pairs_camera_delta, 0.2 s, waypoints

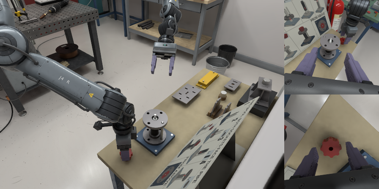R -65 213 742, 1 77 64, -9 -64 76, 64. L 80 -97 790, -17 94 -29, -98 -12 17, 62. Base. Camera 689, -1 -77 -64

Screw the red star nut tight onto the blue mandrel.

R: position x=+2 y=+11 z=+9 rotation rx=-0.1 ry=+0.0 rz=+0.0 | L: position x=+0 y=+0 z=+0 | base forward=+0 left=+0 turn_left=+0.0
